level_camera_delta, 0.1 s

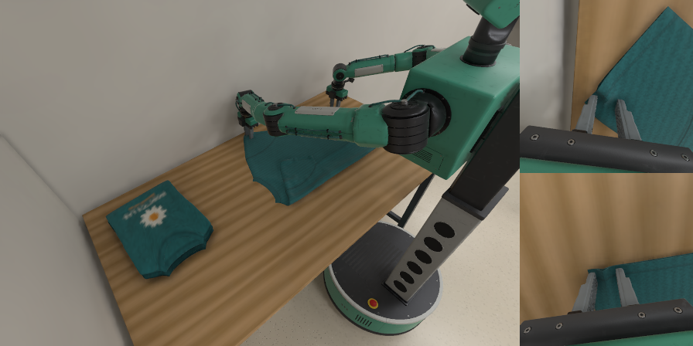R 377 870 1339, 1 100 0, 63 -1 -78, 28. L -100 870 1124, -1 100 -1, 62 0 -79, 28. Base. Camera 884, -4 72 70, 100 5 0

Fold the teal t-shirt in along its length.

R503503496500500500490 L503502496500500500490 B500500500
